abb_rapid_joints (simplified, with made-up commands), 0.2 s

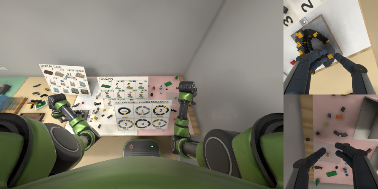R joints 8 1 121 -38 -103 -126, 450 -341 161, 0 0 -100, -21 98 0, 23, tips 0 -21 146, 12 19 147, -12 19 147. L joints 48 14 90 -40 -106 -92, 342 604 67, 1 -1 -100, -83 56 -2, 16, tips 0 18 146, 12 -16 147, -12 -14 147. Torso joints 664. Base. Head 0 59. Camera 101 1 854, 51 0 -86, 0 -100 0
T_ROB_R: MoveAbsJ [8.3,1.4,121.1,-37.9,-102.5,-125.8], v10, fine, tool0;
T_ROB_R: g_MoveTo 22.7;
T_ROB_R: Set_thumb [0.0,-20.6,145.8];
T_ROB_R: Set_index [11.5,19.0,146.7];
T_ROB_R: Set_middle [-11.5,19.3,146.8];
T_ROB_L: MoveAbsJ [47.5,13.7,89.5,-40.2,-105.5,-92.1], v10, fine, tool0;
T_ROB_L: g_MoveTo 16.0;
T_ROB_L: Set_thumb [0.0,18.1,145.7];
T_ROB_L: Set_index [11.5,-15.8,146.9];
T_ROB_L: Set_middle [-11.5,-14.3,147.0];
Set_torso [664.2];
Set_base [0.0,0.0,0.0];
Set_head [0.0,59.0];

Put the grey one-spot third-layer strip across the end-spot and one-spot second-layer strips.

T_ROB_R: g_MoveTo 22.8;
T_ROB_R: Set_thumb [0.0,-20.9,145.8];
T_ROB_R: Set_index [11.5,19.4,147.0];
T_ROB_R: Set_middle [-11.5,19.7,147.3];
T_ROB_L: MoveAbsJ [47.6,13.7,88.5,-40.0,-104.6,-91.3], v30, fine, tool0;
T_ROB_L: g_MoveTo 1.3;
T_ROB_L: Set_thumb [0.0,13.2,144.3];
T_ROB_L: Set_index [11.5,-11.0,145.4];
T_ROB_L: Set_middle [-11.5,-9.7,145.3];
